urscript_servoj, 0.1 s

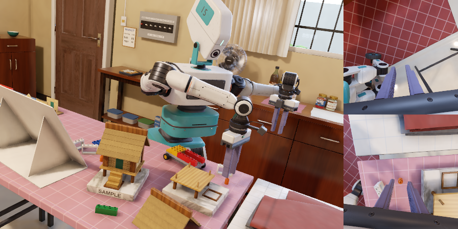R joints 111 19 -114 81 -67 77 33, 513 -89 852, 0 0 -100, 38 -93 0, 36. L joints 55 81 -30 131 103 -113 -25, 300 348 909, 0 0 -100, 97 26 0, 27. Torso joints 242. Base. Camera 1274 -774 1371, -84 45 -31, 43 89 13
servoj([1.9458, 0.3231, -1.9939, 1.4157, -1.1616, 1.3477, 0.5804]) # right
rq_move(182) # right
servoj([0.9634, 1.4089, -0.5172, 2.2879, 1.8040, -1.9705, -0.4323]) # left
rq_move(200) # left
set_torso([0.242])
set_base([0.000, 0.000, 0.0000])

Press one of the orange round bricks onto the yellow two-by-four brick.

servoj([1.9328, 0.3165, -2.0227, 1.4169, -1.1639, 1.3118, 0.5785]) # right
servoj([0.9621, 1.4091, -0.5180, 2.2884, 1.8025, -1.9690, -0.4326]) # left
